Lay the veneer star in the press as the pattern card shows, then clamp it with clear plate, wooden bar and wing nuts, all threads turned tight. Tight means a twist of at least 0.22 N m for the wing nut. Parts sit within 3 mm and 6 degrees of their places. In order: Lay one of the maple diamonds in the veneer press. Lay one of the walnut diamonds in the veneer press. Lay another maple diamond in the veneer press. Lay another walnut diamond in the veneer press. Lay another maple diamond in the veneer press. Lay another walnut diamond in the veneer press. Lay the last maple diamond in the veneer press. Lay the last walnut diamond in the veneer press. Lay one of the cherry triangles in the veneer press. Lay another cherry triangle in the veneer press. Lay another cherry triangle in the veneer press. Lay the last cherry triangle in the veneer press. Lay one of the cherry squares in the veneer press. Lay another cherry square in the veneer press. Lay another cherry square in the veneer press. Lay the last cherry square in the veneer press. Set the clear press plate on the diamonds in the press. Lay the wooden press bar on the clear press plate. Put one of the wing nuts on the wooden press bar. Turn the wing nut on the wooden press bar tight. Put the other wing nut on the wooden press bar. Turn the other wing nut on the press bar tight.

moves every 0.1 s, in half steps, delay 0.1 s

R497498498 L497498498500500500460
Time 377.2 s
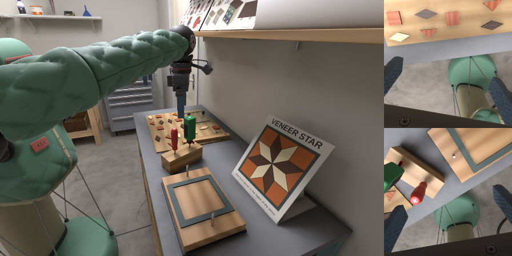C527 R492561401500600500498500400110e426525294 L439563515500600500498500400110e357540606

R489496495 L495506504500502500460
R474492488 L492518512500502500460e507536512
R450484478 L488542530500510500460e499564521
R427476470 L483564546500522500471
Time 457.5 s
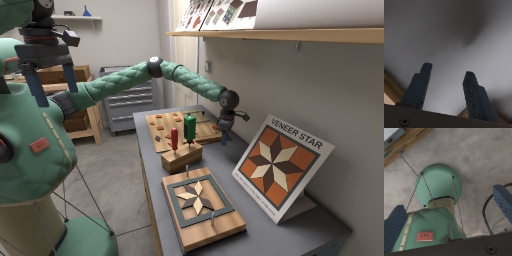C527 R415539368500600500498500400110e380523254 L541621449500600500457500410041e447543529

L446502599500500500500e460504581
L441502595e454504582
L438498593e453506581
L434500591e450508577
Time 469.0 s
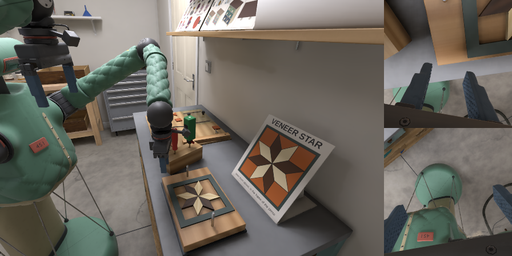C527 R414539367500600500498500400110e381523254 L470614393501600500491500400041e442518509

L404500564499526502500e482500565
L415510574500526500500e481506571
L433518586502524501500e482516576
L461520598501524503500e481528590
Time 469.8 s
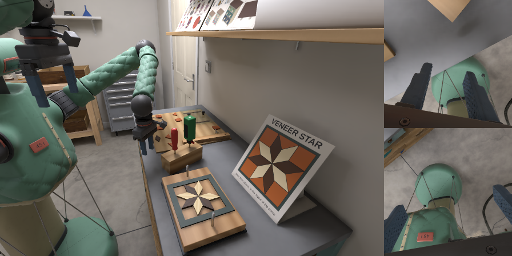C527 R415539368500600500498500400110e381523254 L451620428500600500458500409041e431522542

L496504614502524501500e447540604
L497502612500524500500e442542601
L498502618500526500500e434546600
L498502615501526498500e431546593
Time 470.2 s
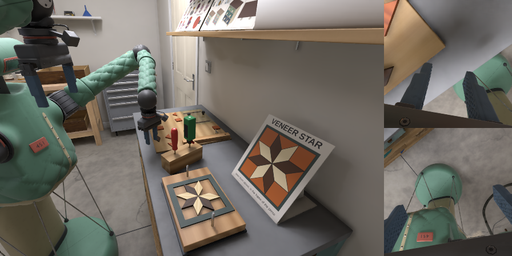C527 R414539367500600500498500400110e380523254 L451621451500600499443499418041e419530565

L498506615503524499500e428550589
L498512610502522501500e429552581
L498520596502522501500e438550567
L499526568e462544545
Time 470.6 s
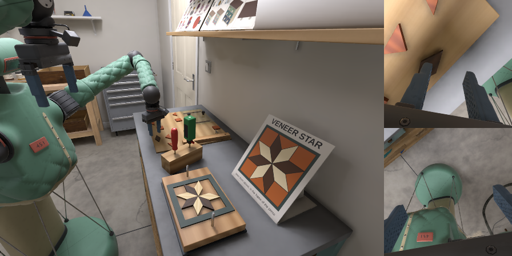C527 R414539368500600500498500400110e380523254 L451623475500600499429499429041e402540585

L498528537501506498500e485526519
L498516511e502510501
L499504502
hold
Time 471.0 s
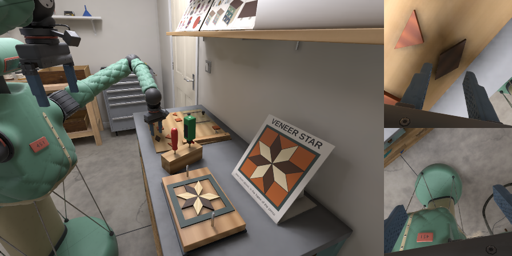C527 R415539368500600500497500400110e380523254 L451628482500600500426500433041e396546592

hold
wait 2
L498498496
hold
hold
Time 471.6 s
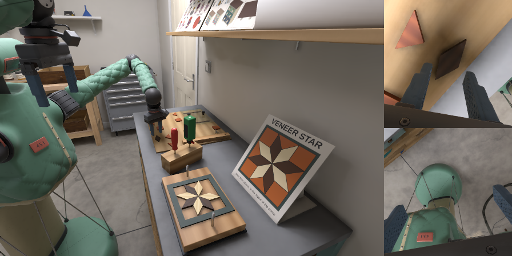C527 R415539368500600500498500400110e380523254 L451628482500600500426500433041e396546592

L498498499
hold
hold
L497504501
L499512502
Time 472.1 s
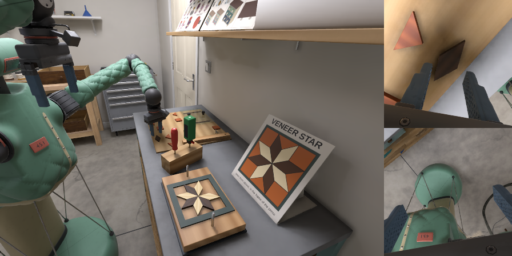C527 R415539368500600500498500400110e380523254 L451629482500600500426500433041e396546592

L500520500
L500524500
L498520499
L498514499
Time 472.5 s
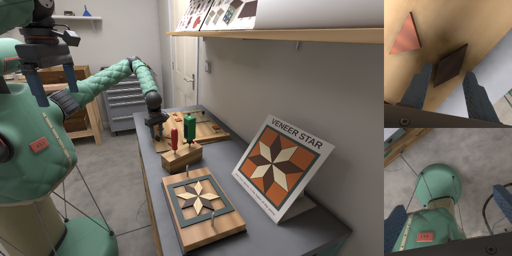C527 R415539368500600500498500400110e380523254 L451633482500600500426500433041e397548592

L498506499500500500500
hold
hold
L498496499500500500460
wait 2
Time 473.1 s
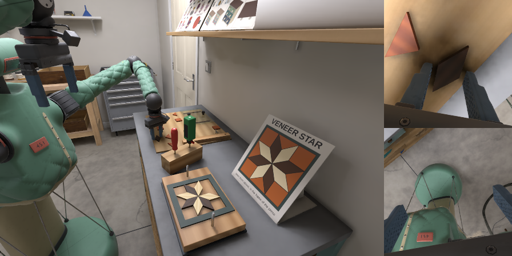C527 R415539368500600500498500400110e380523254 L451635482500600500426500433041e398549592

L497498501
hold
hold
L498494499
L498480499
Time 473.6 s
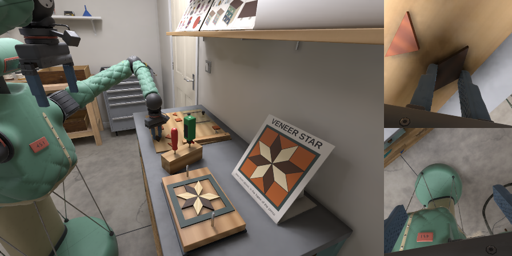C527 R415539368500600500498500400110e380523254 L451635482500600500426500433028e398549592

L504464498500502500500e503482492
L527446496500510500500e511474483
L553436491500516500500e524470473
L578440486500520500500e540474464
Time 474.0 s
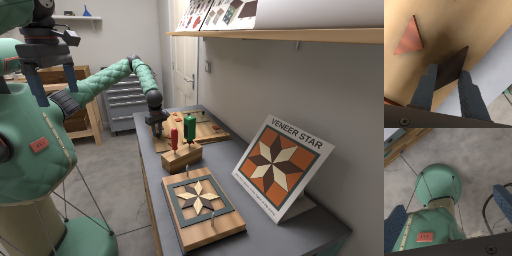C527 R414539368500600500497500400110e380523254 L454629481500600500424500435028e397546591

L593456484500520500500e551476454
L601468484501520498500
L605472481501522498500
L601474479501522498500e562490445
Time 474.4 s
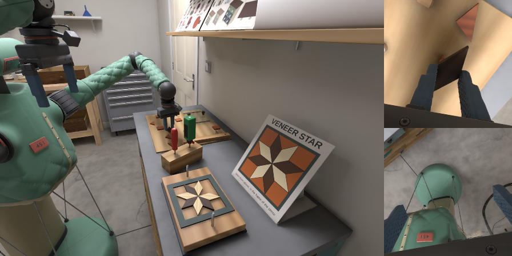C527 R415539368500600500498500400110e381523254 L473619478499600500415499447028e406541583

L601476477501520498500e564494441
L602474470499520497500e565494435
L602478468498520499500e566496431
L598478463501520498500
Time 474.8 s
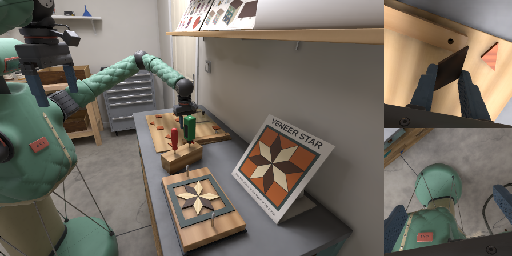C527 R415539368500600500498500400110e380523254 L497614473499600500407500462028e420538569

L598478458501522498500
L592480450499522497500e567506417
L587480442499520497500
L579480429501520498500
